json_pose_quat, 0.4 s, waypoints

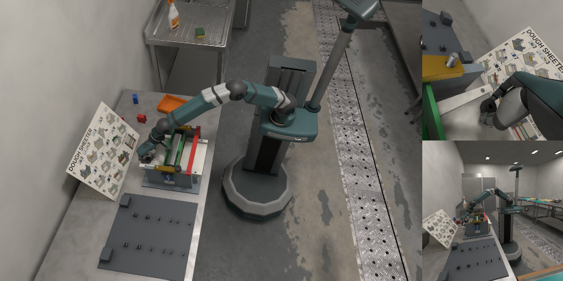R 433 -633 120, -2 -1 -100, 51 -86 0, 14, tips 15 26 124, 15 66 125, 7 44 63. Base. Camera 1114 -198 1305, -59 -10 -80, -19 98 2
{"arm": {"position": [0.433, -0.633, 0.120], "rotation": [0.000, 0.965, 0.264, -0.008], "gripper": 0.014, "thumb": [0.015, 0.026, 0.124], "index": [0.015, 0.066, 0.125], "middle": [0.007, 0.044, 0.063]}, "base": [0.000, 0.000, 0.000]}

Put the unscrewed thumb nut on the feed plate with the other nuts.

{"arm": {"rotation": [0.001, 0.964, 0.265, -0.007], "gripper": 0.019, "thumb": [0.016, 0.022, 0.124], "index": [0.015, 0.071, 0.125]}}
